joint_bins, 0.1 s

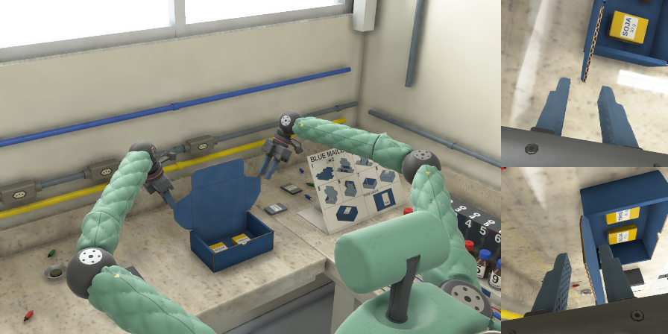R joints 108 42 -107 65 -46 80 -72, 972 -325 212, 0 53 -85, -100 0 0, 30. L joints 101 26 -90 67 113 -83 -48, 971 60 217, 0 -37 -93, -100 0 0, 30. Torso joints 610. Base. Camera -460 704 1121, 74 -50 -45, -56 -83 1

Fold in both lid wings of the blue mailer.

127 127 127 130 125 125 130 42 125 127 128 129 126 130 129 47 128 128 128 128
